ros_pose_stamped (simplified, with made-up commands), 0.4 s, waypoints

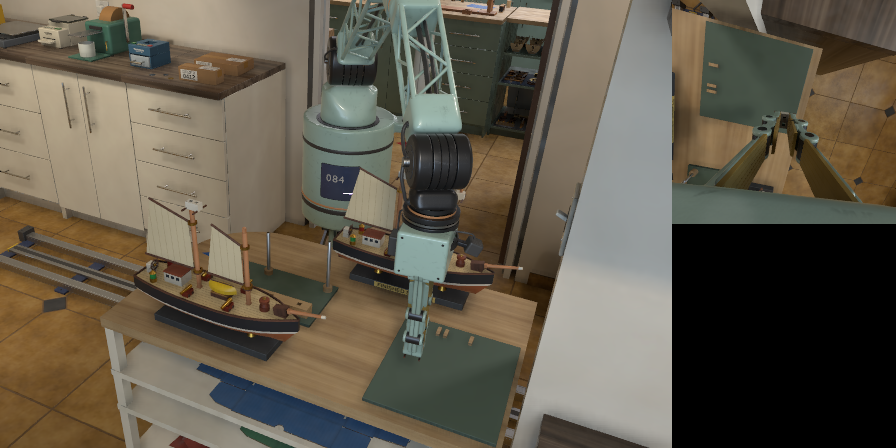R 969 256 944, 2 1 -100, 99 -16 2, 14. Base. Camera 1814 217 1635, -87 -12 -49, -16 99 4
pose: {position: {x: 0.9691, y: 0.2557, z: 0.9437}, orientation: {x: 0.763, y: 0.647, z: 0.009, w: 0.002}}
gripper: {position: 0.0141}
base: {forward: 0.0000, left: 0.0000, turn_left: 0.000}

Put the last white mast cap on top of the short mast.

pose: {position: {x: 0.9324, y: 0.1339, z: 1.0152}, orientation: {x: 0.781, y: 0.625, z: 0.006, w: -0.001}}
gripper: {position: 0.0004}
